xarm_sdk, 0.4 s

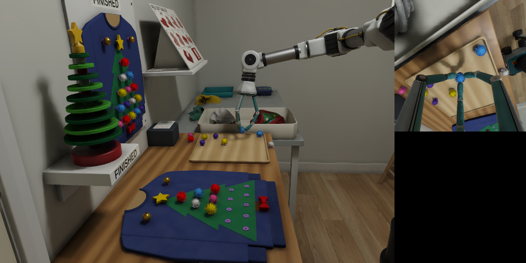R 489 -485 879, 13 23 -97, -51 85 13, 22, tips 0 -18 199, 15 9 199, -14 8 199. Base. Camera 466 717 1281, 17 -93 -32, -98 -16 -6
arm.set_servo_cartesian([488.6, -485.4, 879.2, 172.3, 12.8, -150.6])
arm.set_gripper_position(106)
arm.move_thumb(0.0, -18.0, 198.8)
arm.move_index(15.2, 8.5, 199.2)
arm.move_middle(-14.3, 8.3, 199.1)
base.move(0.0, 0.0, 0.0)

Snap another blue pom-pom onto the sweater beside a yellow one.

arm.set_servo_cartesian([493.2, -375.9, 898.9, 172.2, 12.7, -150.5])
arm.set_gripper_position(33)
arm.move_thumb(0.0, -13.8, 197.9)
arm.move_index(8.4, 5.4, 197.2)
arm.move_middle(-7.2, 4.3, 197.0)
base.move(0.0, 0.1, 0.0)
